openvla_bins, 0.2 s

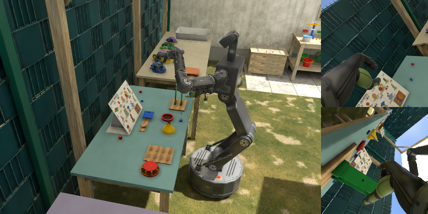R 239 -122 2420, -98 -13 16, -20 50 -84, 71, tips 15 -12 123, 15 104 124, 6 44 74, -10 40 66, -21 39 59. L -11 -351 2134, -41 62 67, 62 73 -29, 27, tips 15 -26 124, 24 -68 126, 6 -68 125, -9 -40 66, -21 -39 60. Base. Camera 1282, 2 -85 -52

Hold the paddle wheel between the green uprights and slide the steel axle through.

129 127 131 127 128 128 187 128 128 128 128 128 128 128 128 128 128 128 128 128 128 128 129 126 131 127 128 128 72 128 128 128 128 128 128 128 128 128 128 128 128 128 128 128 120 141 132
